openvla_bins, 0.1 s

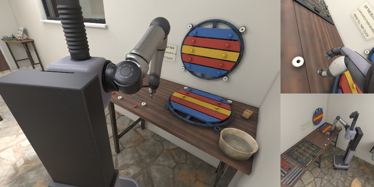R 82 16 993, 1 86 51, 10 -51 85, 42, tips 12 12 105, 20 67 105, 5 67 105, -8 34 55. Base. Camera 594, 0 -86 -51

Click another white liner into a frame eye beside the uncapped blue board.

107 126 133 128 117 122 134 128 128 128 128 128 128 128 128 128 128 128 128 128 128 128
